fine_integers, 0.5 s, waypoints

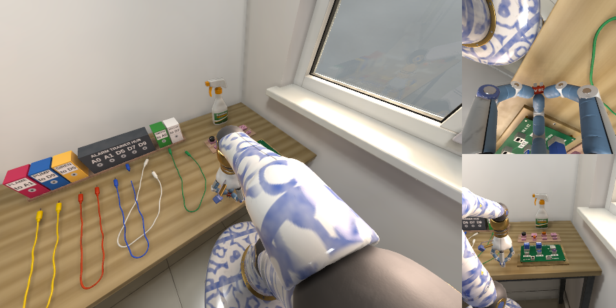R 286 55 899, 1 1 -100, 93 36 1, 8, tips 0 -17 132, 14 9 133, -2 1 130. Camera 17 129 1398, 66 -19 -73, -27 -96 0
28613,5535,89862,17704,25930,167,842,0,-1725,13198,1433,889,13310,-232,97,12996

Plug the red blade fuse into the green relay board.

29604,5077,92822,14605,27785,195,0,0,-1405,13042,973,339,12932,-132,197,12996
